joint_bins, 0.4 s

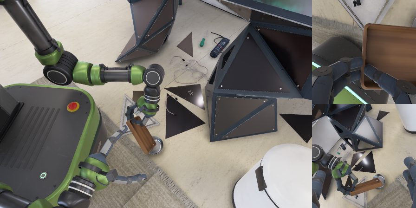R joints 11 -20 118 92 -89 53, 431 -66 345, 60 67 -43, 40 -72 -57, 126, tips 0 -75 146, 12 74 147, -12 74 147. L joints 1 0 94 31 -98 153, 371 158 166, -62 -12 -78, 64 -65 -41, 0, tips 0 7 141, 12 -9 144, -12 -9 144. Torso joints 11. Camera 542 -290 906, -9 59 -81, 99 11 -2

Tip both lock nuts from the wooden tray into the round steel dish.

128 128 128 128 128 128 255 128 128 128 128 128 128 128 128 128 152 164 54 162 118 161 0 128 128 128 128 128 128 128 128 128 128
